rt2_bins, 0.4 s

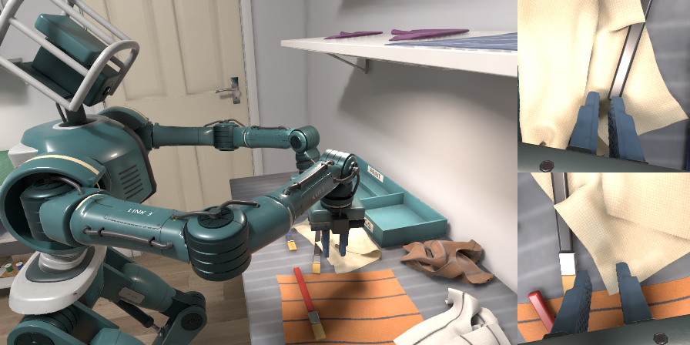R 562 -181 39, 1 6 -100, 99 -11 0, 26. L 578 -29 40, 14 -23 -96, -95 26 -19, 11. Base. Camera 345 -774 498, 9 92 -39, 99 -13 -7

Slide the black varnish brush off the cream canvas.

0 103 142 127 120 128 82 177 138 148 124 137 129 148 253 128 128 128
